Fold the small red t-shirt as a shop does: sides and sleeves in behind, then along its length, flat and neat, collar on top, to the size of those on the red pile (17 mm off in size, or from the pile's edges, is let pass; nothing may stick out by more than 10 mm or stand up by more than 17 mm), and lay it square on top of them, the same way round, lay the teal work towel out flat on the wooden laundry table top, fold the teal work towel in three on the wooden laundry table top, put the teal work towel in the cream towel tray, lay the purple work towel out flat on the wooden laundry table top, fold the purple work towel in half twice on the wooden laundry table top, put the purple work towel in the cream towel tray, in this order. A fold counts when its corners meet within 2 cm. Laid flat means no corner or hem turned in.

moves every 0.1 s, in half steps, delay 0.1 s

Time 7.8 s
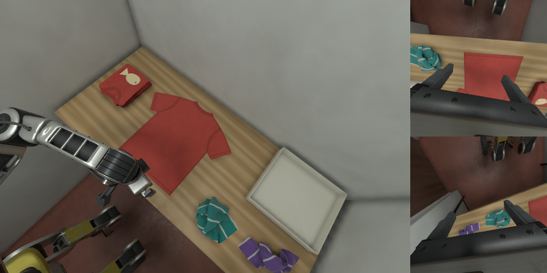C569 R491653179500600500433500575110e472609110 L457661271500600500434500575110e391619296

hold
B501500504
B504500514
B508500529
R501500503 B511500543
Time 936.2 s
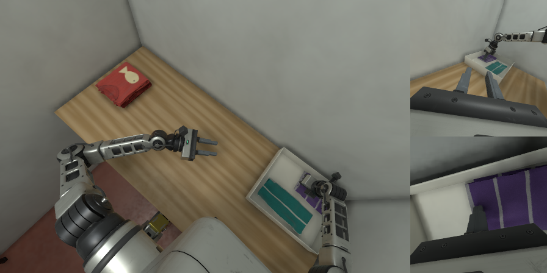C569 R629719275510596526578509438000e590644202 L521673301598517492492499400032e397668288

R500504500483508477500
R500504500481508476500
R500502500479508475500
R500502500479510475500
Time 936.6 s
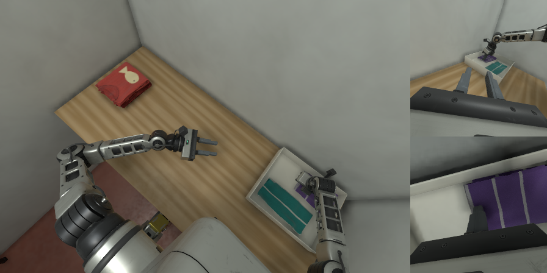C569 R629719275523596516575492435000e589642205 L521673301598517492492500400032e397668288

R503502499481510476500
R505502498483508477500
R508502497486506484500
R509502496490504488500
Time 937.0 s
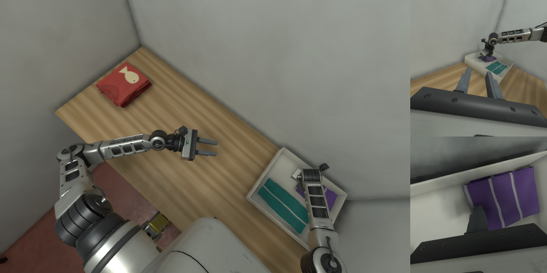C569 R630719275542591499567468433000e584642213 L521673301598517492492499400032e397668288

R510502494495502493500
R511504492
R514504491
R514504491
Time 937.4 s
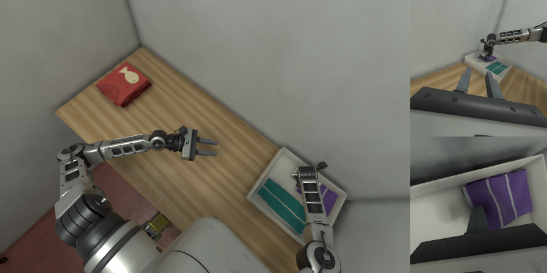C569 R632719274547588494564461433000e583642215 L521673301598517492492499400032e397668288

R511504492
R508504493
R507504495
hold
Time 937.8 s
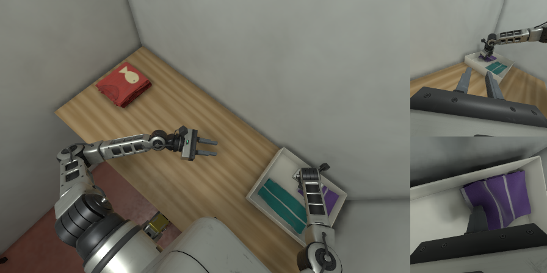C569 R634719273547588494564461433000e583642215 L521673301598517492492500400032e397668288

hold
hold
hold
R501506498504498509500
R501506498511494517500
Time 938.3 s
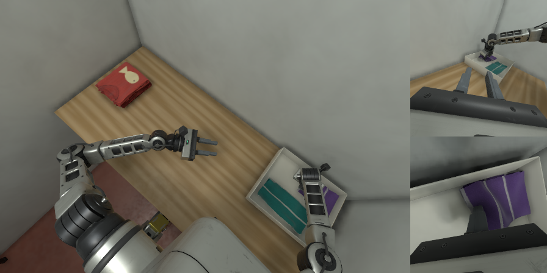C569 R634719273547588495564462433000e583642215 L521673301598517492492499400032e397668288

R501508498517492520500
R502506496515494519500
R503506495510496512500
R505504496506498505513
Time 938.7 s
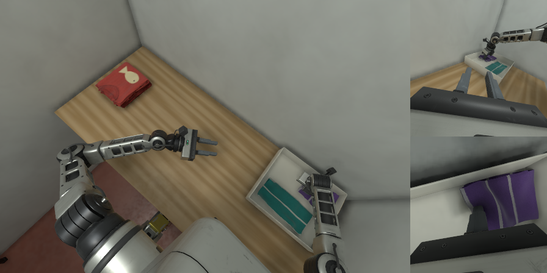C569 R634719273534594506571478433000e587642209 L521673301598517492492500400032e397668288

R506504492
R505504494499500502511
R506504492
R508506493500500500507
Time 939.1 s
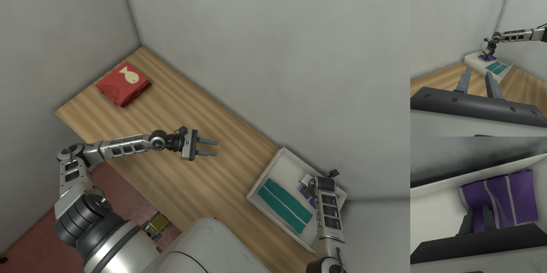C569 R635719272533594508572480433019e588642207 L521673301598517492492499400032e397668288

R509504491500500500500
R506506492501500503507
R508506493503498504500
R507506495503498504507
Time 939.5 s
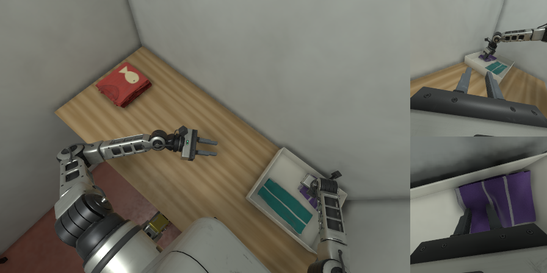C569 R637718271532594509572482433033e589642205 L521673301598517492492499400032e397668288

R509506491502498505500
R506506492502498505507
R507506490503500504500
R505506494
